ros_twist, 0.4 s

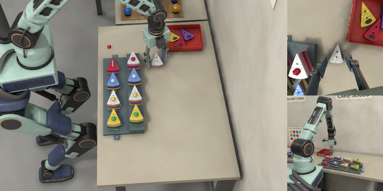R 515 -66 30, 0 0 -100, 98 21 0, 61. Base. Camera 248 -1153 1365, 11 56 -82, 98 -21 -2

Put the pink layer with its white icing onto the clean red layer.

twist: {linear: {x: 0.000, y: 0.000, z: -0.011}, angular: {x: 0.00, y: 0.00, z: 0.00}}
gripper: {position: 0.061}
cmd_vel: {linear: {x: 0.000, y: 0.000}, angular: {z: 0.000}}
